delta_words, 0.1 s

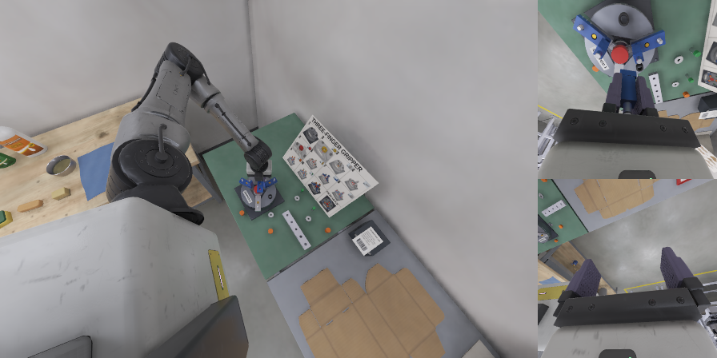R 288 221 -389, 0 100 0, 34 0 -94, 94. L -37 698 323, 0 100 0, 100 0 -3, 20. Base. Head 70 66. Camera 918, 0 91 41, 100 0 0

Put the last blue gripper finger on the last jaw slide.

R right 0 L left 12 down 25 near 39 ccw 2 close 12 B500500500
